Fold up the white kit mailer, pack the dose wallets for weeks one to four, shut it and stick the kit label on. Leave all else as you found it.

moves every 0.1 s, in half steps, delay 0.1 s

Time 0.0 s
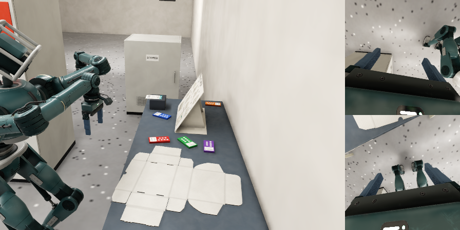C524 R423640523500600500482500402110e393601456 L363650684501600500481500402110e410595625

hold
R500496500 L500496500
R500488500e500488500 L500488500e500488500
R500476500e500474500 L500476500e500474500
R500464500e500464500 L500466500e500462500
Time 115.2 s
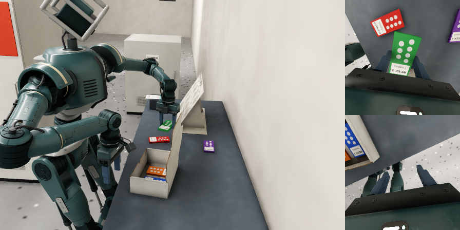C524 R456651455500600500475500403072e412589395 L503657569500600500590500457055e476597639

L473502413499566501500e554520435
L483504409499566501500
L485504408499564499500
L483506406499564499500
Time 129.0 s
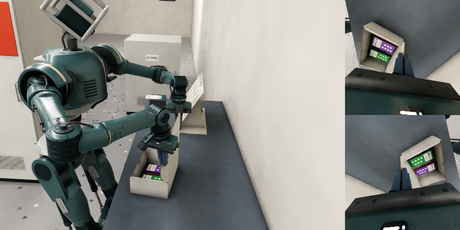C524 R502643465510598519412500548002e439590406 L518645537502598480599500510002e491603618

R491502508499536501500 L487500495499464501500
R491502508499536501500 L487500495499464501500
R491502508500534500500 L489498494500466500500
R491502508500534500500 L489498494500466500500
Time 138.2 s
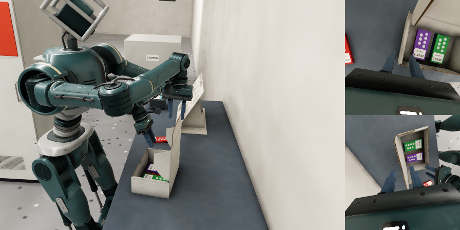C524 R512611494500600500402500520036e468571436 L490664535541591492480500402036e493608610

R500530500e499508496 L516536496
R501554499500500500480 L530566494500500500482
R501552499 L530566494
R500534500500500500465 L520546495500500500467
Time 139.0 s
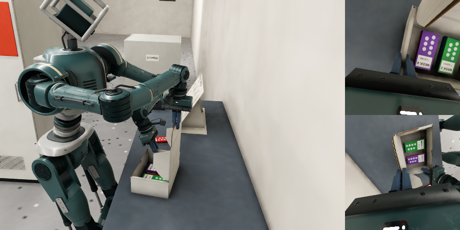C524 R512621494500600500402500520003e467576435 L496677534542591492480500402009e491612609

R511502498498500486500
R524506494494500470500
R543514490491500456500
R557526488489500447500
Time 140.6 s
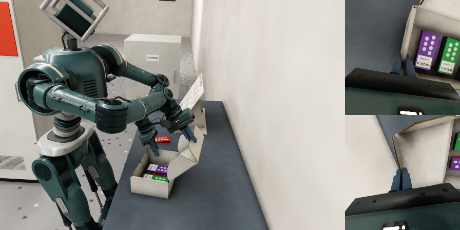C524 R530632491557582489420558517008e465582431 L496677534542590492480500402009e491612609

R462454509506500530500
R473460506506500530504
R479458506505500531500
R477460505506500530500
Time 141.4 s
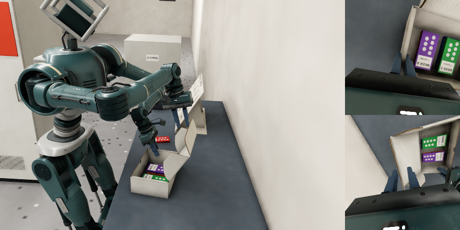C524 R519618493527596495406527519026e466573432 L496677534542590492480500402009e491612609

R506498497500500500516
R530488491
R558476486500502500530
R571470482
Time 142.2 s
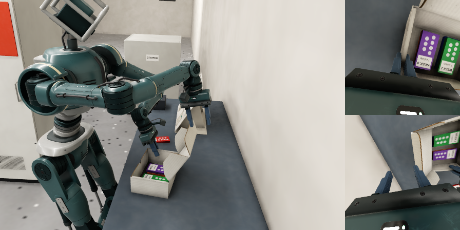C524 R536616489524597495405525521056e469571439 L496677534542590492480500402009e491612609

R413546518506500530512
R402538521509500538500
R416540519510500543522
R433548513510500543500
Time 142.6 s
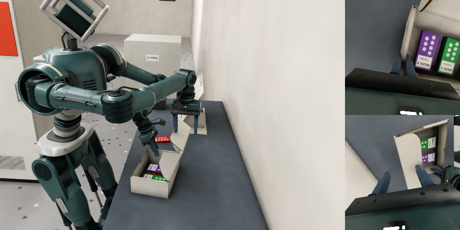C524 R522624492506600499402506521066e469577437 L496677534542590492480500402009e491612609

R447554511507500537493
R464546509505500523500
R479532506501500507476
R487526504499500496500
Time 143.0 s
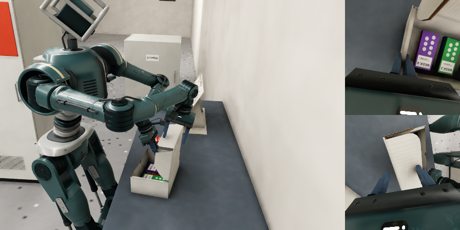C524 R510634494480598505404480520069e469585438 L496677534542590492480500402009e491612609

R496524501496500487472
R503522500496500481500
R504522499496500479460 L500500500499500501525
R510522496496500479490
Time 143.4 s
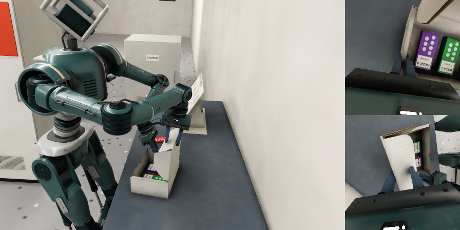C524 R509639495489599503403489521033e468586436 L496677534542590492480500402009e491612609

R513520496495500480490 L499496501
R511512498496500487490 L489472502
R507506499499500496490 L477446505
R503500500500500500481 L471434508
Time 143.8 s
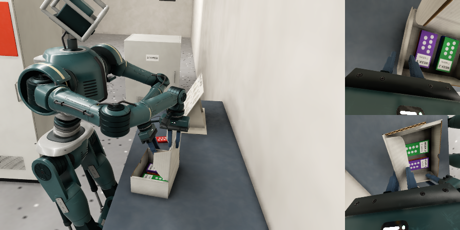C524 R511642494500600500402500521019e466587434 L494673534541591491480500402034e492611610

R500500500 L473438506
L484462504
hold
L500500500
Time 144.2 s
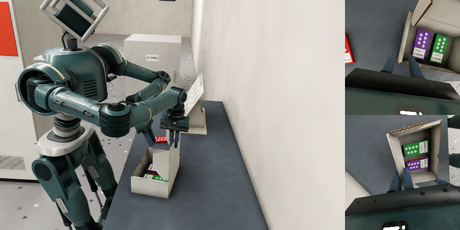C524 R511642494499600500402499521008e467587434 L489663536541591491480499402034e493608610

hold
hold
R501500499500500497500
hold
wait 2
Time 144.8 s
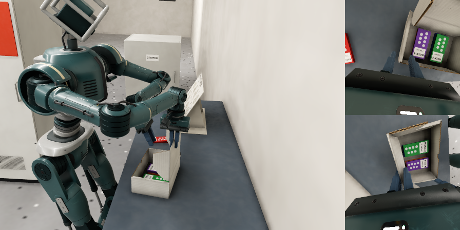C524 R511642494500600500402500521007e466587434 L489663535541591491480500402034e493608610

R491502503500500500517 L510492546504502513500
R481504504500500497537 L517482591509504527500
R466506507499500496500 L509474609509504538500
R450512511499500493538 L491468604510504543500
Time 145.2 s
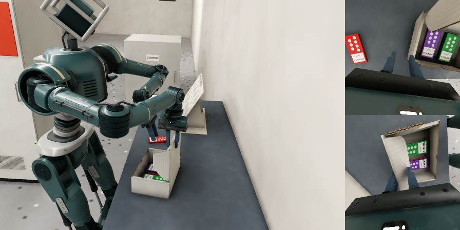C524 R509642494500600500402500521023e466587433 L491661545532594494479501402034e490602621

R442518511496500487500e487500477 L477462601510504543500
R439522511496500484523 L472462592509504536500
R444526511496500481500 L480476557505502520500
R452532510496500479500 L492492521
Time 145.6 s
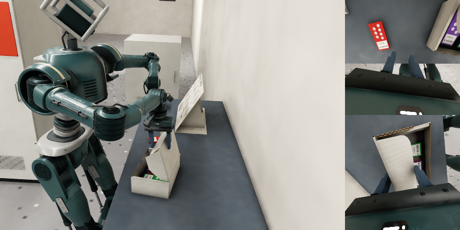C524 R496646497511599498403511521063e463587429 L487652568502600499476500403034e476589641

R462536509495500477493
R467538506494500479484 L501500499
R473536506496500481500
R480534505498500486493
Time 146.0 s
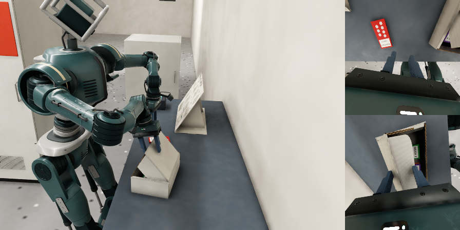C524 R488653499528596494406528520050e462591428 L487652569500600500476500403034e474588642

R484532504497500491500
R489530502
R489530502501500510500
R487528501505500520517
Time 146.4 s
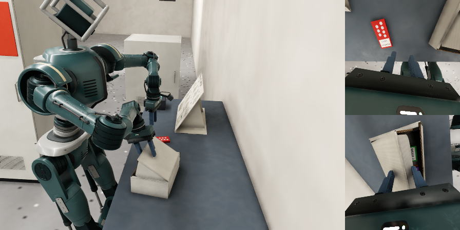C524 R485659500533594493408534520046e462595430 L487652569500600500476500403034e475588642

R481526504506500527500
R477526505506500530524
R476524506506500530500
R477524505506500530511
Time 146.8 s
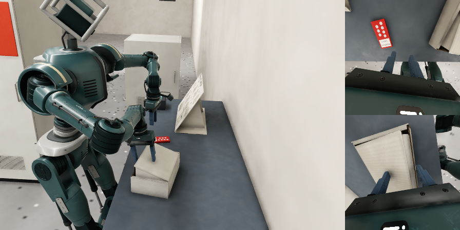C524 R480664501514599497403515521074e461598429 L487652569500600500476500403034e475588642

R483524502505500523500
R492522500502500514500
R494516500
R497508500
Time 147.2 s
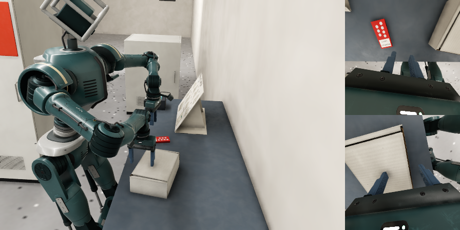C524 R478669501500600500402500521081e460601429 L487652569500600500476500403034e475588642

R500506500
R500508500
hold
hold
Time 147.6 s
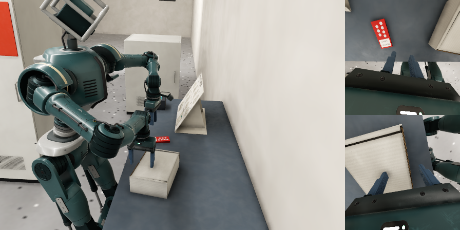C524 R477670501501600500402501521081e460602429 L487652569500600500476500403034e475588642

hold
L525492547494484497500
L549482594490468493500
L557478614489462491500
L554478614489462491500
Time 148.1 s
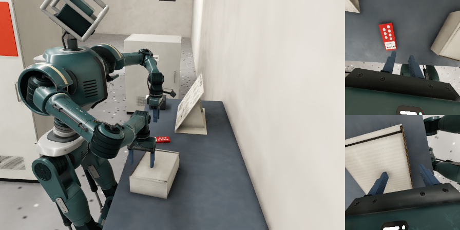C524 R477670501501600500402501521081e460602430 L492650578503600497487497401034e464585650

R500500500 L544480617488462490500
R500498500 L530482623488462490500
R500496500 L512484626489462491500e386478516
R500494500 L500486626489462491500e387484508
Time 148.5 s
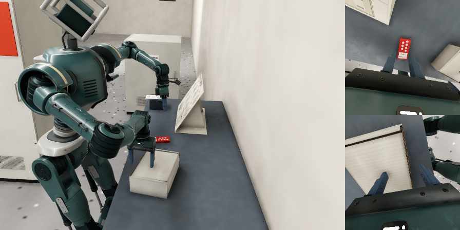C524 R477670501500600500402500521081e460602430 L501646604512599489515487402034e439577658

R500494500 L489488626488462490500e391484498
R499490499500498500512 L480490625489462491500e401486491
R486474488504488496500 L473492624489462491500e413494486
R475456477506474492500 L471496624489462491500e421498483
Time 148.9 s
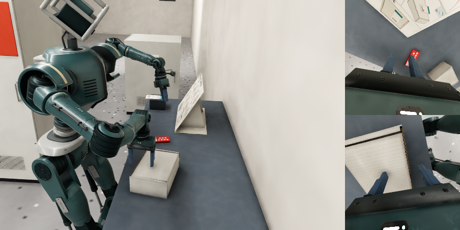C524 R477669501500600500402500521086e460601429 L499643631522596485540477411034e416574659

R476460468509458486500 L465498623489462491500e431502482
R481476463510448482500 L461502622489460491500e443510483
R487488457512444481500 L458508619489460491500e452518484
R492492453513442482500 L452516616489462491500
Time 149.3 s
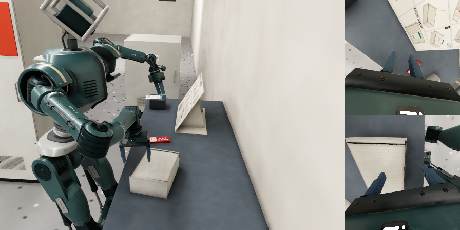C524 R472661495509599508401510493092e453596418 L492643658533593484562466429034e401575655

R496496452513442482500 L448522614489462491500
R497500450512444481500 L444526613490462490500
R500500450512444481500 L440532608490462490500
R504500452512442481500 L437536606489462491500
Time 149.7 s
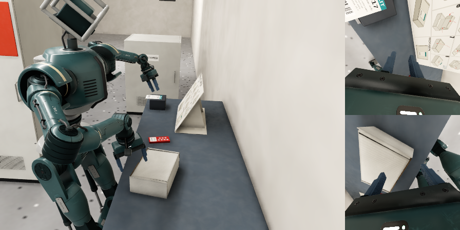C524 R471660486516596521412524459092e436591404 L482646680543589486575457449034e394580652

R507506455512442481500 L437540603489462491500e500550497
R507512458512442481500 L437540603489462491500
R512524466510442482500 L436540604489460491500
R518536478510444482500 L439538596490464493500
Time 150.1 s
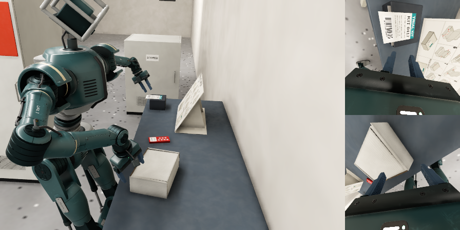C524 R472661475518590539445542428092e420588397 L467656705553584493582446480034e394590651

R520554492510454485500e517514506 L463524560493478496500
R518562499507464488500 L488508522499492499500
R511542500503480492500
R503514500
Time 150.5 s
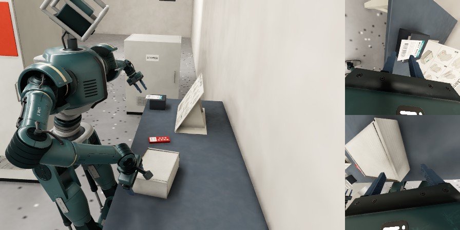C524 R476671473513585551478552418092e422591398 L458661718558582497582442497034e399596653

R499500501500498500500
hold
hold
L521530494
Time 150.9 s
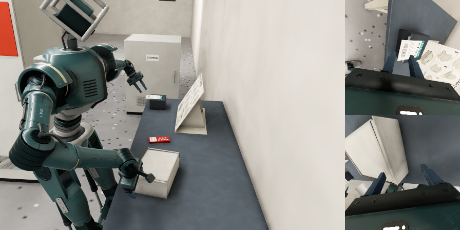C524 R476673473512585552481553418092e422592398 L458661718557582498582443497034e399595653

L539558488
L541556491
L530538497500500500497
L520514498
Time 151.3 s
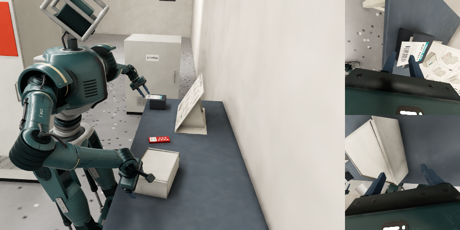C524 R476673473512585552481553417092e422592398 L464670717557582498582443497034e404600653

L513496499500500500491
L504484499
L500480500500500500490
L500480500
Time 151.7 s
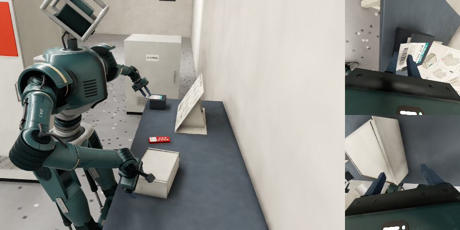C524 R476673473512585552481553417092e422592398 L467670716558582498582442497024e405601654

L504482499500500500485
L504486499
L503490500
hold
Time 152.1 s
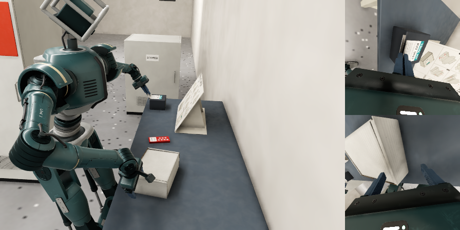C524 R476673473512585552481553417092e422592398 L468667716557582498582443497002e404598654

hold
hold
L499498501
L503480500
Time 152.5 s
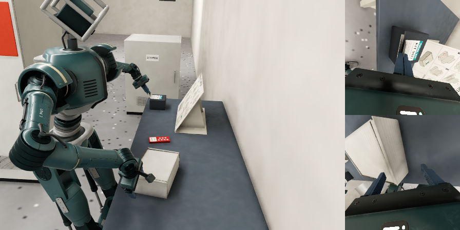C524 R476673473512585552481553417092e422592398 L468666716558582498582442496000e404598654

L507462499
L516450499
L528444498
L544446497
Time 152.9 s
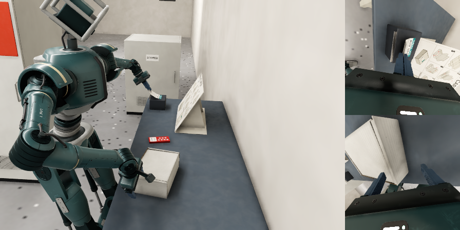C524 R476673473512585552481553417092e422592398 L471657716557582498582443497000e403594654

L553450492
L545440463
L535434432e458460490
L540452405500500503500e458462487
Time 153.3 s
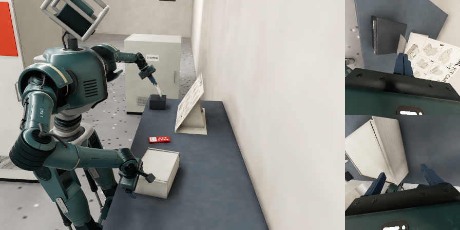C524 R476673473512585552481553417092e422592398 L480645711557582498582443497000e403586656

L557480389500502506500
L566498380500506508500
L568502379501508510500
L565500379500508511500
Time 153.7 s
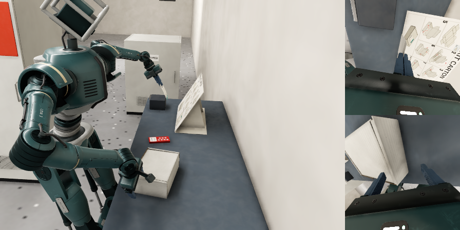C524 R476673473512585552481553417092e422592398 L491640691554584498584446495000e398577654

L562500379501508513500e548470513
L551500376501508513500e546480511
L538498371501508513500e545484510
L521494368500508514500e541486508
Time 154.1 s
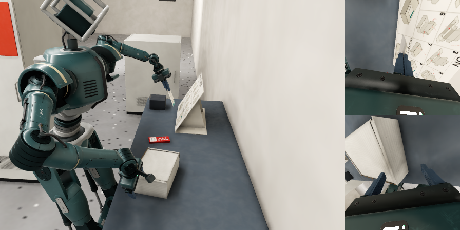C524 R476673473512585552481553417092e422592398 L505640661544590496589455488000e408570657

L507492364500508514500e542494507
L499492364501508513500e545502507
L494492365501506513500e556508507
L494490365501506513500e570520508
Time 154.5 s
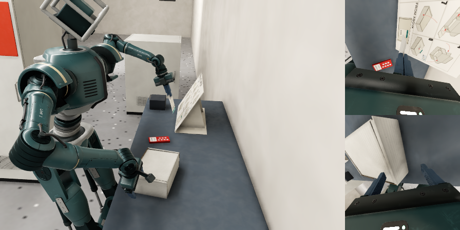C524 R476673473512585552481553417092e422592398 L506638632535594495592465482000e417569658

L497490365501508513500
L501490367501508513500
L507492367501506510500
L513490367499504499500
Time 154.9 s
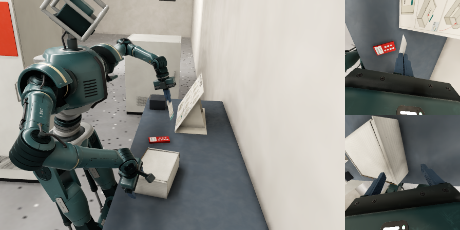C524 R476673473512585552481553417092e422592398 L506636606527596494594473478000e436574659

L517488366496500490500
L521488368495500486500
L523488366495500486500e627542428
L518490365495500486500e623536412
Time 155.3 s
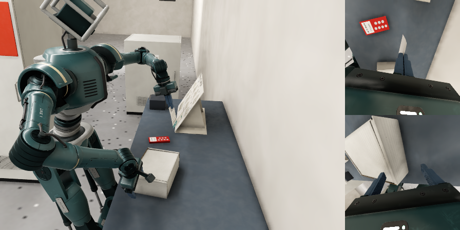C524 R476673473512585552481553417092e422592398 L510634574532594492591467477000e463585650

L511492366496498484500
L494500365496498484500
L480506365495500483500
L466514370493500484500
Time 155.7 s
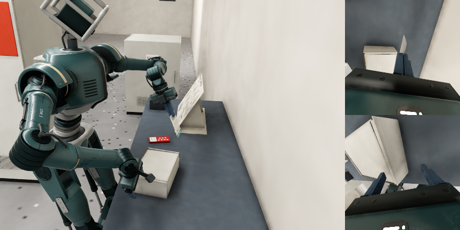C524 R476673473512585552481553417092e422592398 L511633545543590491587456479000e488593628

L456518374495500486500e555528357
L449522375495500486500e547498352
L450526374495500486500e539462346
L461540380497500491500e520466355
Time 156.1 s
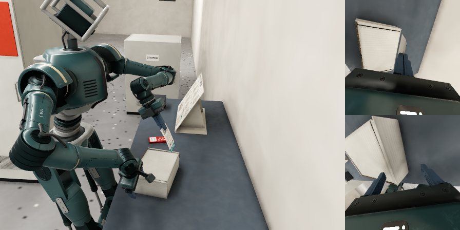C524 R476673473512585552481553417092e422592398 L501637517553584488582446481000e501597597

L475548395499500496500
L485534434
hold
L500502500
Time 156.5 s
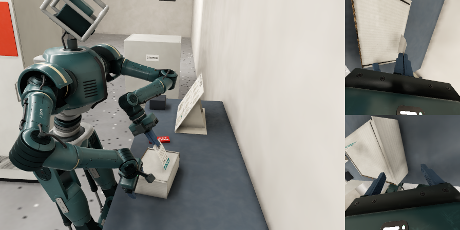C524 R476673473512585552481553417092e422592398 L496644499556582487580443482000e502595571

L501502501500502500500
hold
R500502500 L500502500
R500512500 L503512500
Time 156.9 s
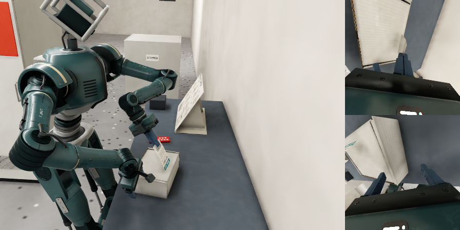C524 R476673473512585552481553418092e422592398 L496645499556582487580442481000e502595572

R499520501 L506522500
R499516501 L503522500
L496516501
L486518502
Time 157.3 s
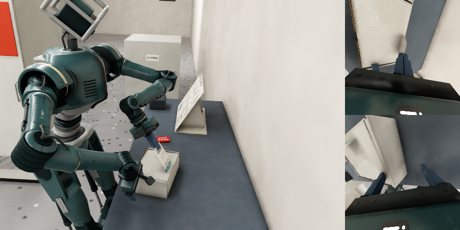C524 R476676473512585552481553418093e423593398 L497649499556582487580442481000e502597572

L477520505
L470524506e498504489
L470528506e499494484
L476532506e498500486
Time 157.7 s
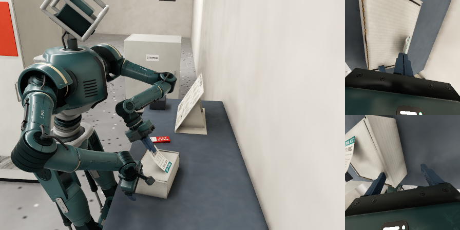C524 R476676473512585552481553418093e423593398 L492653500556582487580442481000e501599570

L479536506
L481536504
L487534501
L493530501
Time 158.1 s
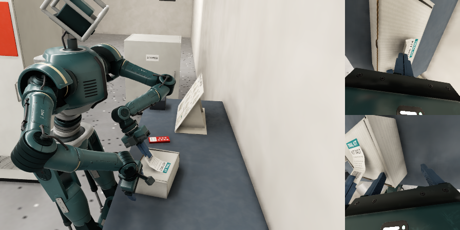C524 R476676473512585552481553418093e423593398 L488661501556582487579442481000e500601568

L499524501
L500514500
L500506500500500503512
L503502500504500519500
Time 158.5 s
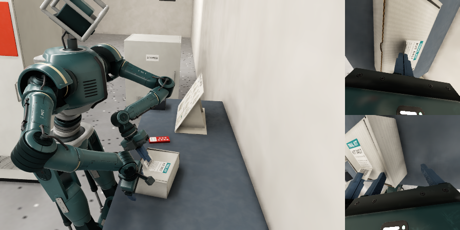C524 R476676473512585552481553418093e423593398 L487665501556582487580442481000e499604568

L503504500507500534524
L506504500510500543500
L504506499513500549521
L506508497513500549500
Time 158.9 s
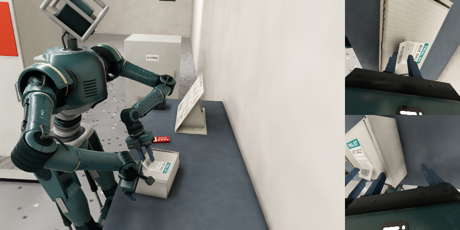C524 R476676473512585552481553418093e423593398 L488666501533594492591466478032e500602572

L507510499511500547521
L509510497507500537500
L509508497505500526514
L507508499505500520500
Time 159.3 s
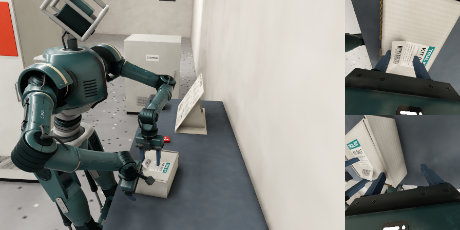C524 R476676473512585552481553418093e423593398 L490668501503600499597497477061e500603574

L506508497504500519500
L501506499504500516500
L500506500504500513508
L496508501
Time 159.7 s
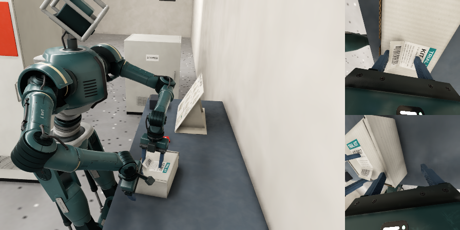C524 R476676473512585552481553418092e423593398 L490669501490599502597510477068e500604574

L494510503501500501510
L490510504500500500500
L493510504499500499503
L493510504
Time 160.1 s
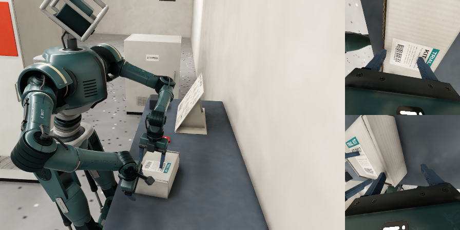C524 R476676473512585552481553418093e423593399 L489669501490599502597510477082e500604573

L494508503
L499498501502500496500
L506490500499500490493
L526494495496500487500
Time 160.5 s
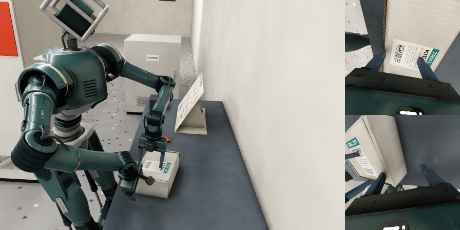C524 R476676473512585552481553418093e423593398 L489668501494600502597507477083e500604574

L537504493498500489500
L527516494
L511522498
L501516499
